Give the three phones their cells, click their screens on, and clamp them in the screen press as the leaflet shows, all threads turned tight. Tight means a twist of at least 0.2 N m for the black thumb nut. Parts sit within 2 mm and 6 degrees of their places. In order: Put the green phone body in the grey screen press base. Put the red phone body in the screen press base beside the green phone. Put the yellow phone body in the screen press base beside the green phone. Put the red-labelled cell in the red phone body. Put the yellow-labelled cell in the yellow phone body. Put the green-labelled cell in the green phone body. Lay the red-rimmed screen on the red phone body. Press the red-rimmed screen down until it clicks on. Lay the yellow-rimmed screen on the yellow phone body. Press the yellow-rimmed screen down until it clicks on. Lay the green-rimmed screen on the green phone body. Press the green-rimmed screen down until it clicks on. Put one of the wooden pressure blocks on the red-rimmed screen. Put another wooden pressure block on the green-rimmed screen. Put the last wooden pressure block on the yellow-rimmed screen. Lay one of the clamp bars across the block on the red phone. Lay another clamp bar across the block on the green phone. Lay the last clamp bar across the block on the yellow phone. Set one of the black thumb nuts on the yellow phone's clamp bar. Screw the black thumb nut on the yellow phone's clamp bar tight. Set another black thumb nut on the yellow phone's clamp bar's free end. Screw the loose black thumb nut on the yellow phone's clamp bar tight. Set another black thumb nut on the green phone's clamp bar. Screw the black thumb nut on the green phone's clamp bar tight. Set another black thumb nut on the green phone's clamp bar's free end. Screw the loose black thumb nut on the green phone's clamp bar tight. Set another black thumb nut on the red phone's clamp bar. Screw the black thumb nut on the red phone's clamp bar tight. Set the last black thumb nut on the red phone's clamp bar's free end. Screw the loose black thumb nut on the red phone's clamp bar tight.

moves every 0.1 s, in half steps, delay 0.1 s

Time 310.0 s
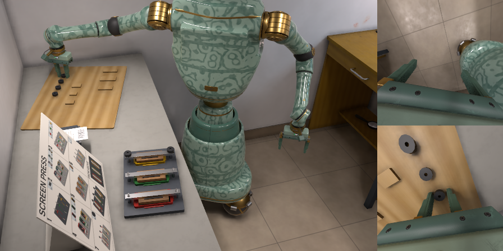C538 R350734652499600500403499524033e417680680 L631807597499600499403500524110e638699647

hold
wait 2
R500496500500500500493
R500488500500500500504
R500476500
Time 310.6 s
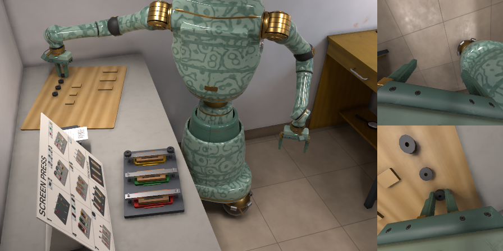C538 R350733652499600500403499524024e417680680 L631807597499600499403500524110e638699647

R502462501
R500460500
R500470500e495488502
R500482500e496498498
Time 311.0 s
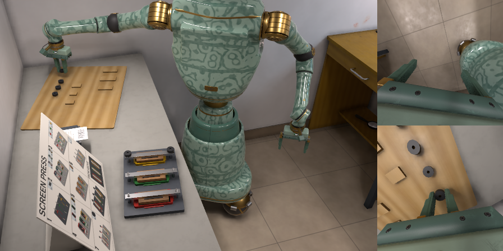C538 R350726652499600500403499524024e417676682 L631807597499600499403499524110e638699647

hold
hold
hold
B502501502
B508503510
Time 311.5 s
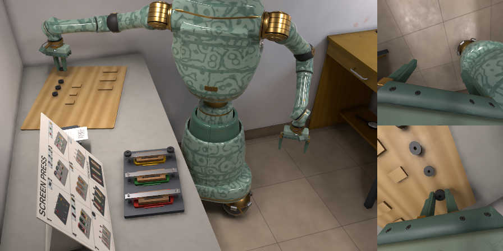C538 R350725652499600500403499524024e416677681 L631807597499600499403500524110e638699647

B516506521
B524509531
B530511538
B533513542
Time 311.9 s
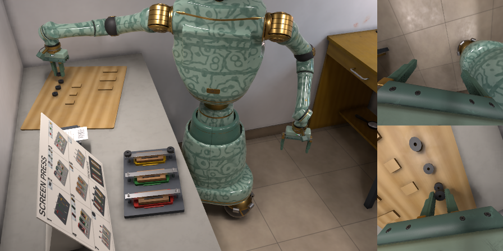C538 R350725636499600499402500519024e415677668 L634807596499600499402500518110e639699646

B535514544
B534514544
B531512540
B525510533
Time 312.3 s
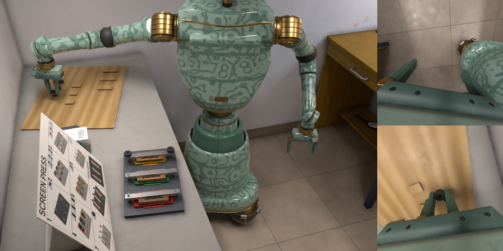C538 R355725596499600500400499506024e415677637 L641807593499600499400499506110e640699643

B519507523
B510504513
hold
hold
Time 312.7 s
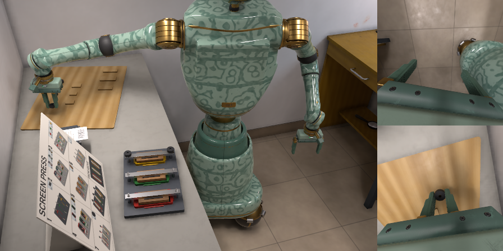C538 R361725574499600500400499499024e417677619 L646807592499600499400499498110e641699642

hold
hold
hold
hold
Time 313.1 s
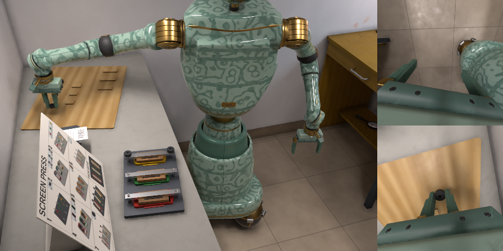C538 R361725574499600499400499499024e417677619 L646807592500600499400500498110e641699642

hold
R505486496500496500500
R515470490500488500500
R540458472500474500500
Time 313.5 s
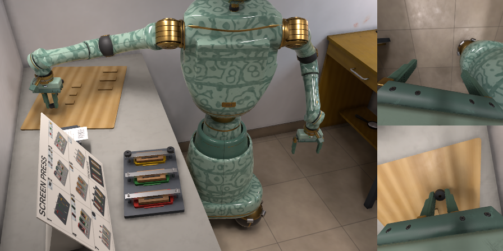C538 R361723574499600499400499496024e417675620 L646807592500600499400500498110e641699642

R564456453500462500500e500486512
R584462439501448498500e498490504
R595472431499438497500e495490497
R601480428499432497500e492492489
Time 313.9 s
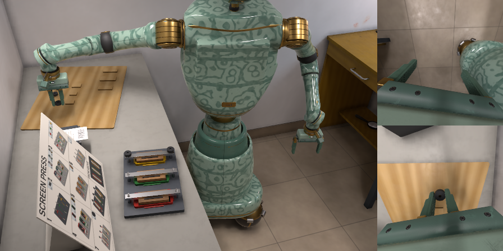C538 R375715563499600500406499466024e417673622 L646807592500600499400500498110e641699642

R601484428499426497500e490496481
R598488428501422498500e485494469
R597492430501420498500e483494461
R595494431499420497500e481492455
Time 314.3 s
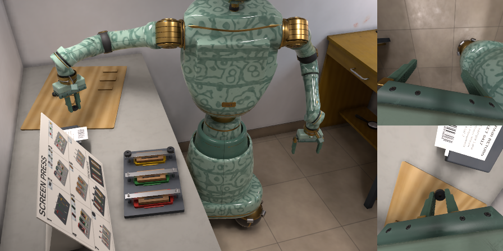C538 R394712550499600500432499427024e415672618 L646807592500600499400500498110e641699642

R592496432499418497500e480490446
R591496433499416497500e479484438
R591496433499416497500e478474431
R590498435501416498500e476450428
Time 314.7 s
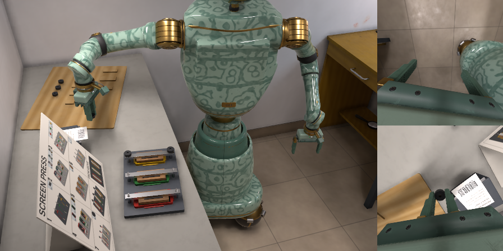C538 R413711536500600500485500401024e411669607 L646807592500600499400500498110e641699642

R590498435500416500500e477422417
R591500433499414497500e484418409
R594500433499414497500
R592500432499416497500
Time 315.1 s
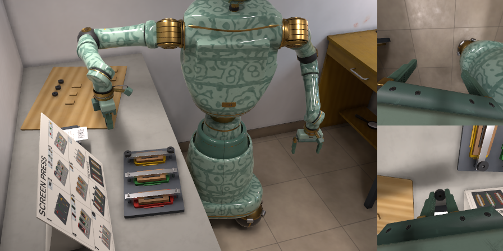C538 R432711522499600501545501411024e407655589 L646807592500600499400500498110e641699642

R592502432499418497500
R593502430497418496500
R596502429496420498500
R597504427498424499500
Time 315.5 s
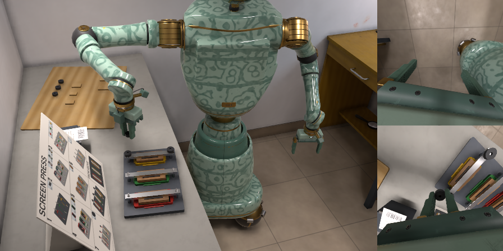C538 R452711508499600502588501452024e411644565 L646807592500600499400500498110e641699642

R598506426498426499500
R601508423499430497500
R600510425499436497500e578494403
R592516432496446498500
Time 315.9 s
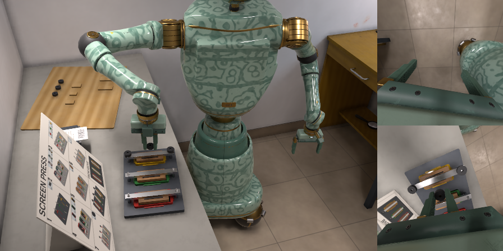C538 R473713493499600502600501504024e424640542 L646807592500600499400500498110e641699642

R579522443496458498500
R551526462498474499500
R525524479498488499500
R508514490
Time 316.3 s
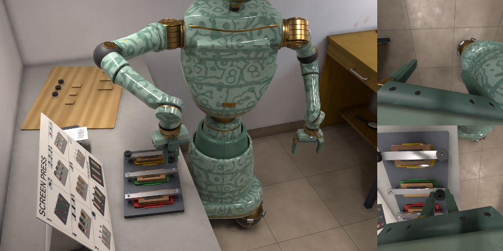C538 R489718481499600501594501535024e438642527 L646807592499600499400499498110e641699642

R501504498498498499500
hold
hold
hold
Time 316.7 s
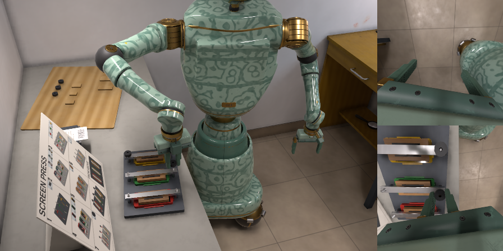C538 R490719480499600500593501537024e439644527 L646807592500600499400499498110e641699642

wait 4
R501502498
R502506496499500502500
R502510496
R501510498497496501500
R500508500498472499500
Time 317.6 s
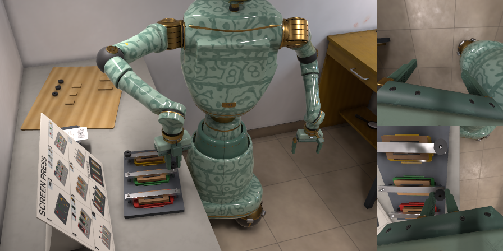C538 R490721479499600499593502538024e440645526 L646807592500600499400499498110e641699642

R500506500500448500500
R500506500502436501500
R500504500500434500500e500510500
R500502500500434500500
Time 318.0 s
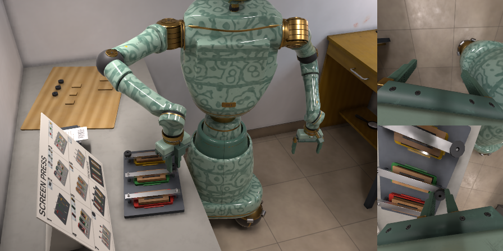C538 R490723479498600499573502569023e439647526 L646807592500600499400499498110e641699642

R500500500500440500500
R500500500500462500500
hold
R500498500500498500500
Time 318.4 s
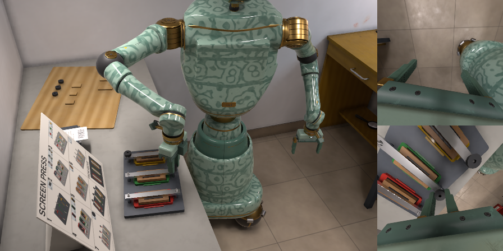C538 R490723479498600499544502590023e439649526 L646807592500600499400499498110e641699642

hold
R500500500
hold
R500500500500504500500
R500504500500516500500
R500506500500534500500
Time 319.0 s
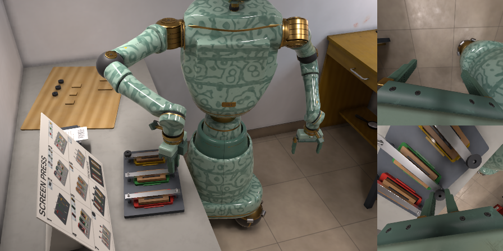C538 R490723480498600499547501588023e439649526 L646807592500600499400499498110e641699642

R500506500498568499500
R500504500497596501500e504482497
R500504500497610501500
R500504500497614501500
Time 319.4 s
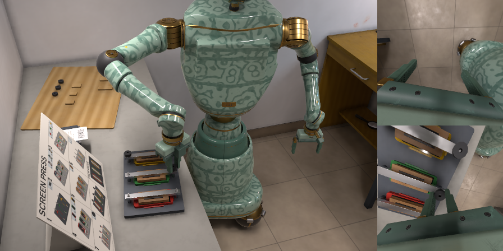C538 R490723479499600499586501552023e440646526 L646807592500600499400499498110e641699642

R500504500497616501500e510480494
R502504501499616502500
R502504501500616500500
R502504501498614499500e512476495
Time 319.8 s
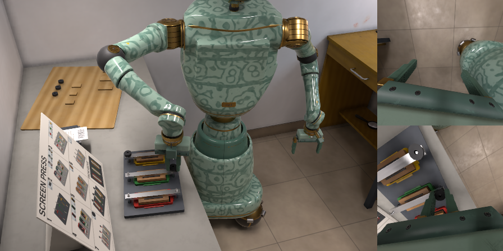C538 R490723479499600499598501481023e441643525 L646807592500600499400500498110e641699642

R502504501497614501500
R502504501499614502500
R504504500500616500500e506494497
R504504500498616499500
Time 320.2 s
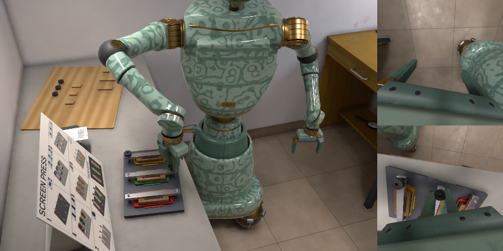C538 R490723479498600499552500414023e443638525 L646807592500600499400500498110e641699642

R504504500498616499500e500500500
R503504499498614499500e501504498
R504504497497614501500e501506498
R504502497497614501500e501506498
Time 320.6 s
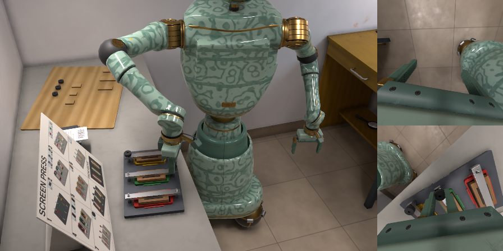C538 R490723480499600500461499408023e443638525 L646807592500600499400500498110e641699642

R504502497497616501500e500502500
R504502497497616501500e500502500
R504502497497614501500
R502502496497614501500e500500500
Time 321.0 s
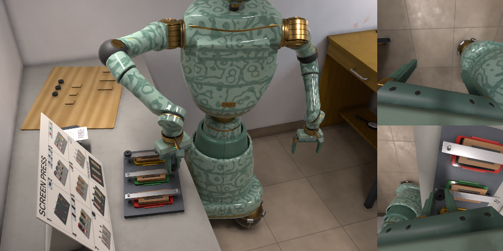C538 R490723480499600500409499458023e443638525 L646807592500600499400500498110e641699642

R502502496497616501500
R502502496497616501500e500502500
R502502496496614503500e501506498
R502502496496614503500e497506501
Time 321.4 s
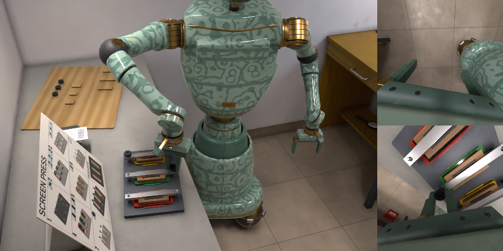C538 R490723480499600500408499539023e443637525 L646807592500600499400500498110e641699642

R502502496497614501500
R499502497497604501510
R499500497497554501509
R498498499498492499500
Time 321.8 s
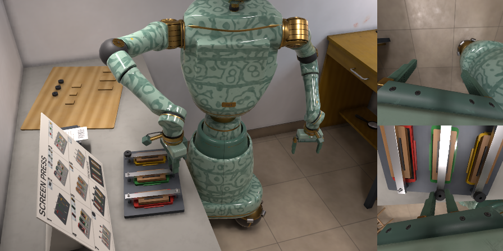C538 R490724480498600500465500593033e444636524 L646807592500600499400500498110e641699642

R499496502500438500500
R499498502500406500500
R500500500502392501500
R500500500502388501500
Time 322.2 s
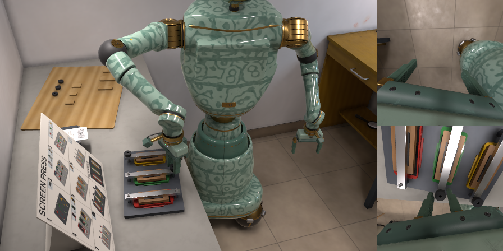C538 R490723480499600499429500570032e442640525 L646807592499600499400499498110e641699642

R500500500503388499500
R499500502501390498500
R500500500501390498500
R500500500500388500500
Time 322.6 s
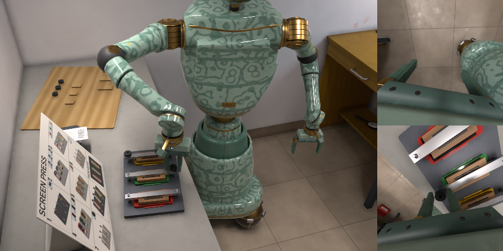C538 R490723480499600499400499506032e440644526 L646807592499600499400499498110e641699642

R500500500502388501500
R501500503502390501500e496514503
R500500500500390500500
R500498500500390500500
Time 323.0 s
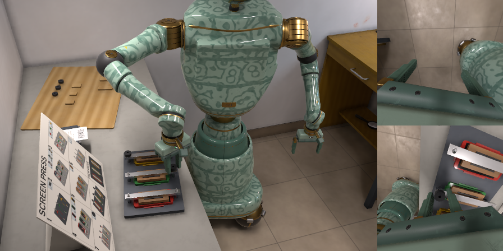C538 R490723480499600499435499424032e439649527 L646807592500600499400500498110e641699642

R500500500502388501500
R500500500502388501500
R500500500500390500500
R499498502501390498500
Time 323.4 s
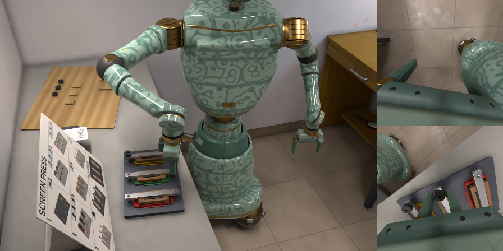C538 R490724479498600499501499400032e438653527 L646807592500600499400499498110e641699642

R499500502503390499500e499510502
R500500500502388501500
R503498499500388500500
R502500501500390500500
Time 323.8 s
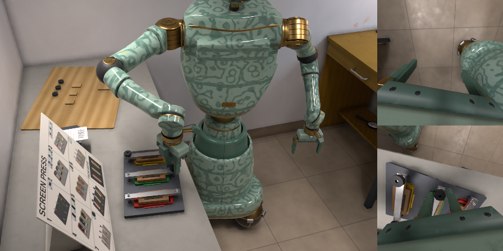C538 R490723479499600500573501432032e438656527 L646807592500600499400499498110e641699642

R499500502500390500500
R499500502500388500500
R500498500502390501500
R500498500502390501500
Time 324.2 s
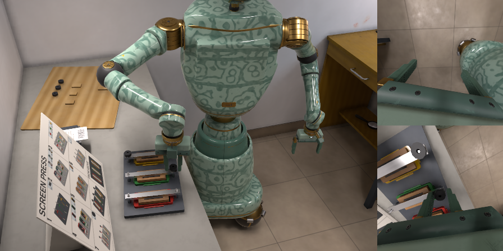C538 R490724480499600499600502507032e437660528 L646807592500600499400499498110e641699642

R500500500501390498500
R500500500501396498500e498510504
R499500502500434500500
hold
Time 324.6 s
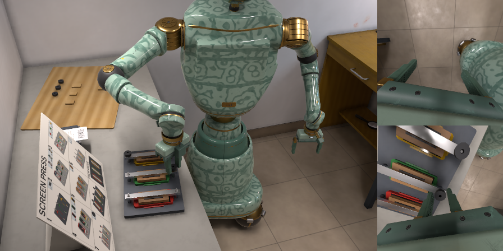C538 R490724480499600499565501576032e437663529 L646807592500600499400500498110e641699642

R500500500500496500500
hold
hold
R500498500500548500489
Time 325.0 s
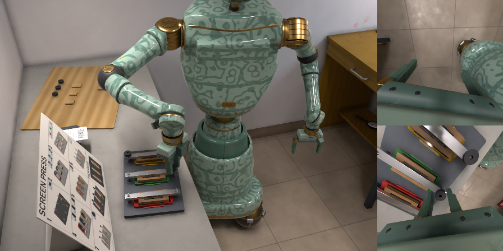C538 R490724479499600499556501583032e437663529 L646807592500600499400499498110e641699642

R500498500500594500500
R500498500497612501500
R498498499497614501500
R500498500498614499500
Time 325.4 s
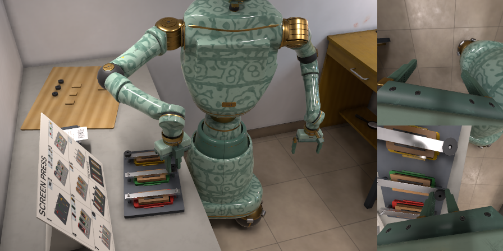C538 R490724480499600499595502533025e437660528 L646807592500600499400500498110e641699642

R500498500500614500495
R500498500499614502500
R500498500497614501500
R500498500497614501500e503476495
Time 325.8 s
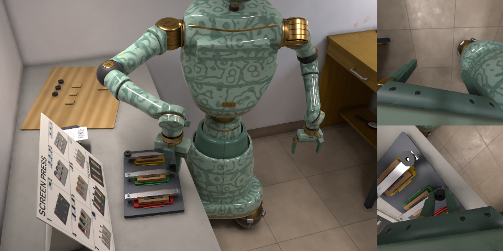C538 R490724480499600499592501461025e437658528 L646807592500600499400500498110e641699642

R500498500500614500500
R500498500498614499500
R500498500497614501500
R501498498498614499500
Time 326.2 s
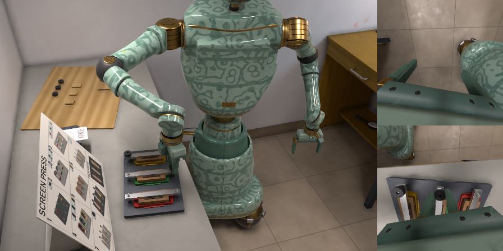C538 R490724480499600499532500405025e438654527 L646807592500600499400500498110e641699642

R501498498498614499500
R501498498497614501500
R501498498497614501500e507474495
R501498498497614501500
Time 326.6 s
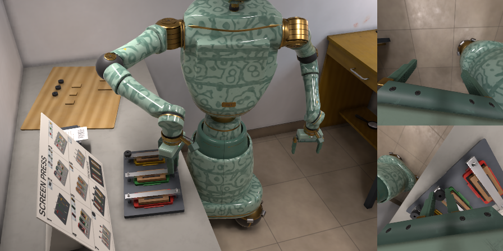C538 R490724480499600500452499413025e438650527 L646807592500600499400500498110e641699642

R501498498497614501500
R501498498497614501500
R501498498497614501500
R501498498497614501500
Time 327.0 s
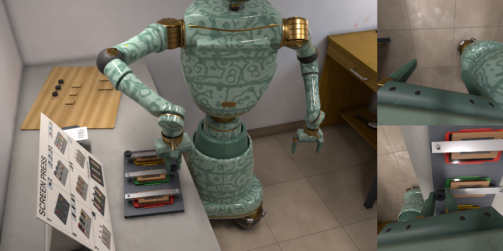C538 R490724480499600500403499478025e440646526 L646807592500600499400500498110e641699642

R499498497497614501500
R499498497497614501500e512472495
R499498497497614501500
R499498497499614502500
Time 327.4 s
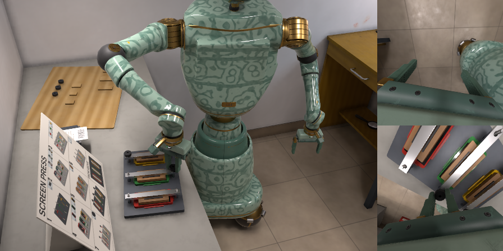C538 R490724480499600499418499557025e441641525 L646807592500600499400499498110e641699642

R498498499499600502510
R498498499499522502508
R498498499500436500500
R498498499500392500500
